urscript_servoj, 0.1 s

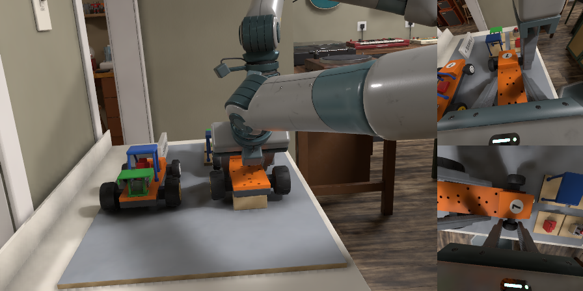R joints 113 42 -125 114 -81 66 75, 548 -244 47, -2 0 -100, -18 -98 0, 40. L joints 83 14 -97 82 -60 40 -49, 614 -187 52, -11 -76 -64, -99 15 -1, 66. Torso joints 614. Camera 813 598 343, -18 -94 -29, -98 21 -7
servoj([1.9674, 0.7404, -2.1848, 1.9892, -1.4136, 1.1582, 1.3081]) # right
rq_move(175) # right
servoj([1.4563, 0.2403, -1.6928, 1.4375, -1.0431, 0.6914, -0.8561]) # left
rq_move(124) # left
set_torso([0.614])

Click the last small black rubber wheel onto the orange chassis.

servoj([1.9668, 0.7382, -2.1839, 1.9747, -1.4252, 1.1552, 1.3075]) # right
rq_move(254) # right
servoj([1.4496, 0.2372, -1.6825, 1.4363, -1.0265, 0.7297, -0.8879]) # left
rq_move(144) # left
